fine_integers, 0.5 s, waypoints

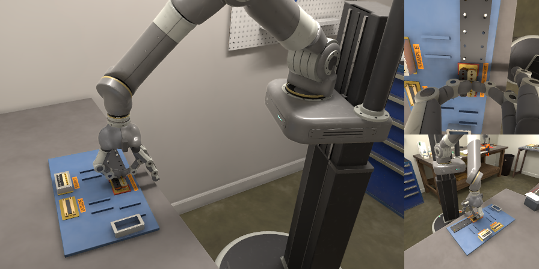R 615 89 916, 4 1 -100, -96 -29 -4, 0, tips 0 -12 158, 30 95 176, 0 9 160, -30 94 176. Base. Camera 514 966 1566, -13 -85 -51, -99 12 4
61492,8863,91553,-25008,18470,-353,0,0,-1169,15784,3034,9504,17632,0,894,16033,-3034,9430,17630,0,0,0

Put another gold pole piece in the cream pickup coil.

61489,8883,91961,-25051,18482,-300,396,0,-1552,15817,3034,9898,17437,0,1284,16062,-3034,9874,17435,11,0,-1
